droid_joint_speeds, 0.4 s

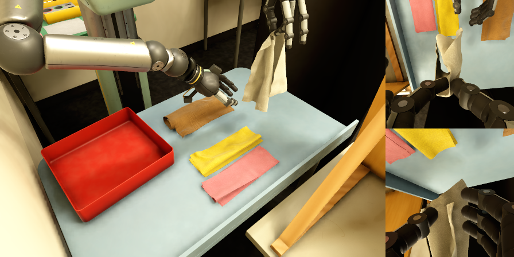R joints 74 27 -103 107 -22 -23 -7, 507 124 178, 31 69 -66, -91 41 0, 27, tips 0 -23 145, 23 22 146, 0 22 146, -23 22 147. L joints 131 30 -125 94 -75 33 139, 561 210 402, 0 0 -100, -99 17 0, 0, tips 0 10 144, 23 -78 146, 0 -7 147, -23 -77 145. Torso joints 819. Base. Camera 984 -375 714, -58 41 -70, 60 80 -2

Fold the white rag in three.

[-0.02, -0.03, 0.00, -0.01, 0.02, -0.05, 0.01, 0.78, 0.000, 0.000, 0.000, 0.000, 0.000, 0.000, 0.000, 0.000, 0.000, 0.000, 0.000, 0.000, 0.00, 0.00, 0.00, 0.00, 0.00, 0.00, 0.00, 1.00, 0.000, 0.000, 0.000, 0.000, 0.000, 0.000, 0.000, 0.000, 0.000, 0.000, 0.000, 0.000, 0.000, 0.000, 0.000, 0.000]
